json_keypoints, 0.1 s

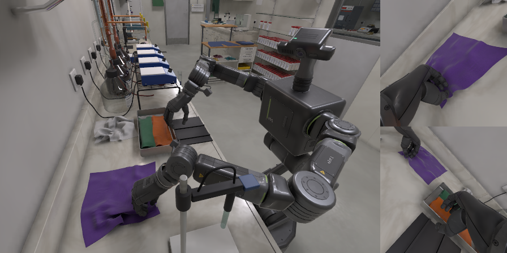R 542 -88 98, 0 0 -100, 98 21 0, 39, tips 14 20 124, 21 74 125, 4 74 126, -13 74 122, -27 77 109. L 702 208 15, 1 0 -100, -98 19 -1, 5, tips 15 -37 124, 21 -58 125, 4 -56 125, -12 -52 122, -28 -54 109. Base. Camera 675 561 547, -23 -79 -57, -96 26 2
{"right": {"points": [542.6, -87.6, 217.8, 513.3, -93.9, 97.9, 571.3, -81.3, 97.7], "thumb": [14.4, 19.8, 124.2], "index": [21.3, 74.2, 125.2], "middle": [4.1, 74.2, 125.5], "ring": [-12.8, 74.4, 121.9], "little": [-27.2, 77.2, 109.3]}, "left": {"points": [700.6, 208.1, 134.9, 689.8, 210.0, 14.7, 714.7, 205.1, 15.1], "thumb": [15.1, -36.6, 123.6], "index": [21.0, -57.6, 125.2], "middle": [4.4, -56.5, 125.2], "ring": [-12.3, -52.4, 121.8], "little": [-27.6, -54.2, 109.3]}, "base": [0.0, 0.0, 0.000]}

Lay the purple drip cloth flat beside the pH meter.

{"right": {"points": [542.6, -87.5, 217.8, 513.1, -93.9, 97.9, 571.5, -81.3, 97.7], "thumb": [14.7, 20.2, 124.3], "index": [21.3, 73.8, 125.1], "middle": [4.1, 74.3, 125.5], "ring": [-12.7, 73.8, 121.9], "little": [-27.2, 77.3, 109.3]}, "left": {"points": [678.4, 218.8, 132.6, 666.1, 220.1, 12.5, 691.8, 215.6, 12.7], "thumb": [14.8, -36.1, 123.6], "index": [21.0, -57.1, 125.0], "middle": [4.3, -56.8, 125.5], "ring": [-12.3, -52.2, 121.7], "little": [-27.5, -54.5, 109.3]}, "base": [-0.1, 0.0, 0.000]}
